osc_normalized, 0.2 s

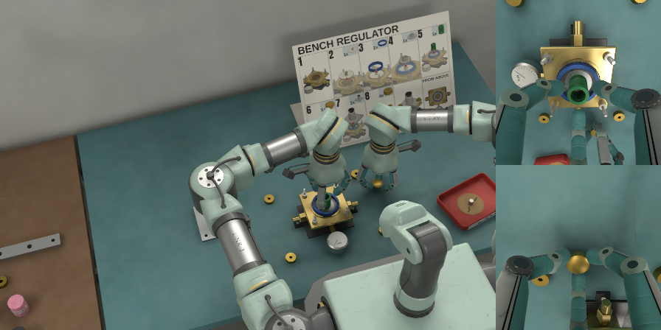R 523 -155 27, 0 0 -100, -87 50 0, 23, tips 0 -19 146, 16 10 146, -17 10 146. L 481 0 101, 0 0 -100, 87 49 0, 39, tips 0 28 147, 24 -13 147, -24 -13 147. Base. Camera -473 340 1523, 61 -10 -79, -26 -96 -7

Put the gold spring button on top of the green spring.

[-0.031, 0.112, 0.155, 0.000, 0.000, 0.000, 0.89, 0.000, 0.000, 0.000, 0.000, 0.000, 0.000, 0.000, 0.000, 0.000, 0.038, 0.142, 0.065, 0.000, 0.000, 0.000, 0.35, 0.000, 0.014, -0.001, 0.013, -0.006, 0.000, -0.010, -0.006, 0.000, 0.000, 0.000, 0.000]
